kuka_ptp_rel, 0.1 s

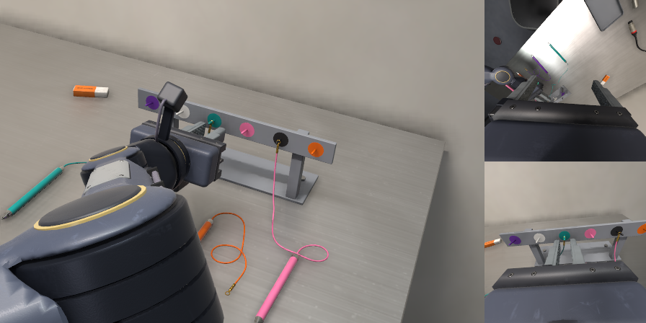R joints -8 82 41 80 -2 -35 120, 603 256 87, 69 69 -21, 71 -71 -1, 20. L joints 4 1 0 90 -20 87 -3, 380 336 294, 0 0 -100, 0 100 0, 110. Torso joints 514. Camera 355 -389 501, 36 76 -55, 92 -37 8

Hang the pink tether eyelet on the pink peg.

R: PTP_REL {A1 0.38, A2 -0.36, A3 0.05, A4 1.04, A5 -0.05, A6 -0.52, A7 0.00}
